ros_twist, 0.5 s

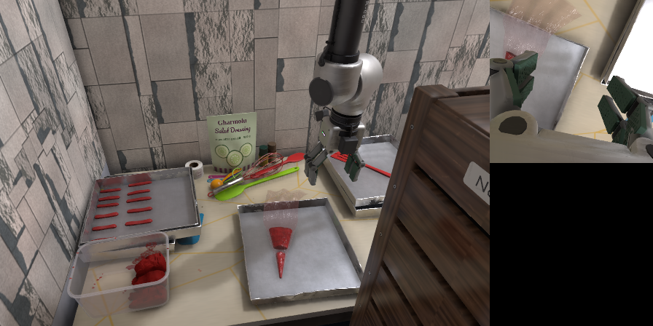R 706 170 139, 7 5 -100, 3 -100 -5, 91. Camera 86 465 624, 82 -12 -56, -15 -99 -2

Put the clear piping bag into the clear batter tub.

twist: {linear: {x: -0.047, y: 0.208, z: -0.009}, angular: {x: -0.08, y: 0.12, z: -0.49}}
gripper: {position: 0.097}
